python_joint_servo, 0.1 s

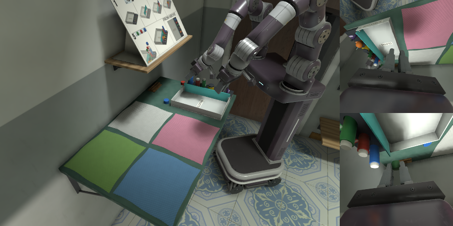R joints -28 19 35 90 -62 41 122, 505 -98 131, 45 -42 -79, 69 73 1, 21. L joints 12 13 9 110 30 48 -96, 441 188 216, 16 -34 -93, 90 44 -1, 15. Torso joints 662. Base. Camera 794 890 704, -13 -76 -64, -98 18 -1
right.servo_j([-0.494, 0.324, 0.606, 1.570, -1.087, 0.724, 2.131])
right.gripper.move(0.021)
left.servo_j([0.214, 0.219, 0.155, 1.916, 0.518, 0.829, -1.672])
left.gripper.move(0.015)
torso.move(0.662)
base.move(0.000, 0.000, 0.000)

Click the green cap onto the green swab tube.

right.servo_j([-0.537, 0.229, 0.639, 1.659, -1.090, 0.712, 2.159])
right.gripper.move(0.013)
left.servo_j([0.214, 0.218, 0.155, 1.917, 0.519, 0.828, -1.673])
